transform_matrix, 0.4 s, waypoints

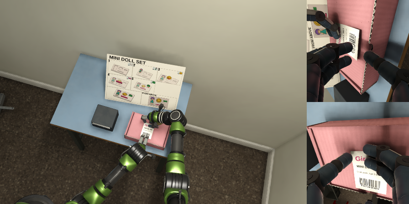R 670 17 886, 1 34 -94, -3 -94 -34, 16, tips 0 -17 145, 12 16 147, -12 17 147. L 561 9 895, 74 -4 -67, -67 3 -74, 16, tips 0 17 145, 12 -16 146, -12 -16 147. Base. Camera 133 -53 2477, 38 4 -92, 26 -96 6
right matrix: 1.000 -0.027 0.009 0.670 -0.029 -0.938 0.344 0.017 -0.001 -0.344 -0.939 0.886; gripper: 0.016; thumb: 0.000 -0.017 0.145; index: 0.012 0.016 0.147; middle: -0.012 0.017 0.147
left matrix: -0.049 -0.669 0.742 0.561 -0.999 0.034 -0.035 0.009 -0.002 -0.742 -0.670 0.895; gripper: 0.016; thumb: 0.000 0.017 0.145; index: 0.012 -0.016 0.146; middle: -0.012 -0.016 0.147
base: 0.000 0.000 0.000

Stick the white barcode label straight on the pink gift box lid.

right matrix: 1.000 -0.030 0.006 0.669 -0.030 -0.938 0.345 0.017 -0.004 -0.345 -0.939 0.890; gripper: 0.026; index: 0.012 0.028 0.150; middle: -0.012 0.025 0.150
left matrix: -0.032 -0.679 0.733 0.539 -0.999 0.006 -0.038 0.013 0.021 -0.734 -0.679 0.918; gripper: 0.022; thumb: 0.000 0.021 0.145; index: 0.012 -0.021 0.146; middle: -0.012 -0.021 0.146
